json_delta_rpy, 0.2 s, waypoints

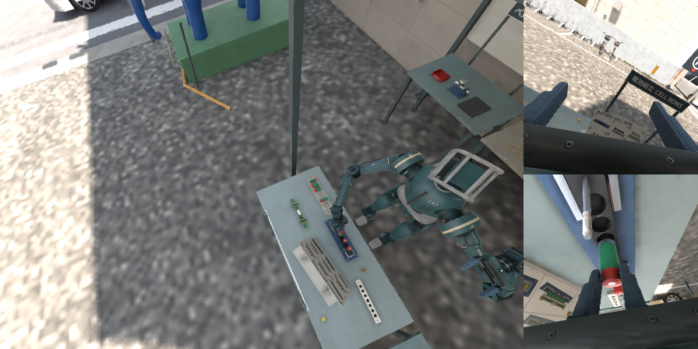R 539 -37 93, 0 57 -82, -100 0 0, 25. L 316 400 646, 99 8 -7, 9 -96 28, 110. Base. Camera 1011 118 1743, -7 -45 -89, -92 37 -12

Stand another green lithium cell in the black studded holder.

{"right": {"position": {"x": -0.1, "y": -0.2, "z": -1.2}, "rotation": {"roll": -0.1, "pitch": -0.1, "yaw": 0.1}, "grip": 0.15}, "left": {"position": {"x": -0.1, "y": 0.0, "z": 0.1}}, "base": {"forward": 0.1, "left": 0.0, "turn_left": 0.0}}
